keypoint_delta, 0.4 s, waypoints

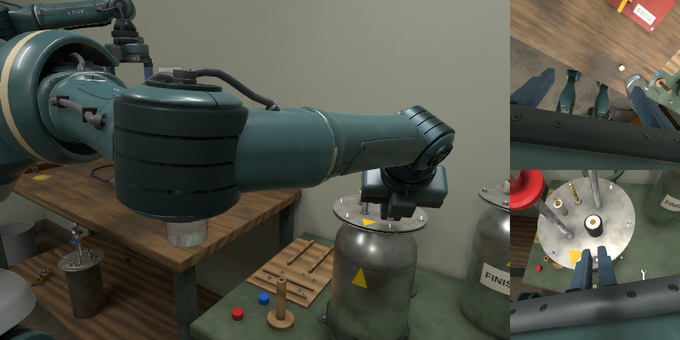R 233 236 529, 18 75 64, 97 -1 -26, 10. L -347 56 962, 0 100 0, 95 0 -32, 110. Base. Camera 1231, 0 29 96, 100 0 0

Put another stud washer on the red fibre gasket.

R500513500510501497491501502 L500500500
